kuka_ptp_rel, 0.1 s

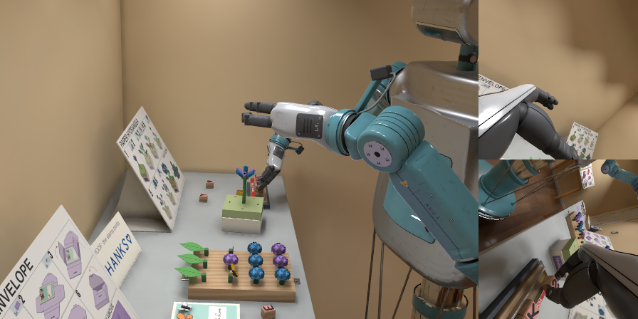R joints -34 49 43 79 106 -74 -131, 267 -585 68, 48 -14 -86, 28 96 0, 6, tips 15 32 124, 15 61 125, 6 45 63. L joints 52 39 -15 105 99 -60 61, 496 131 498, -19 -97 -13, -98 19 1, 96, tips 15 12 123, 21 -106 124, 4 -106 125. Torso joints 379. Base. Camera 825 931 705, -29 -90 -32, -96 29 4

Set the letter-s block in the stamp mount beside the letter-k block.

R: PTP_REL {A1 0.05, A2 -0.16, A3 -0.08, A4 -0.23, A5 -0.03, A6 -0.01, A7 -0.34}
R: GRIP(0.0)
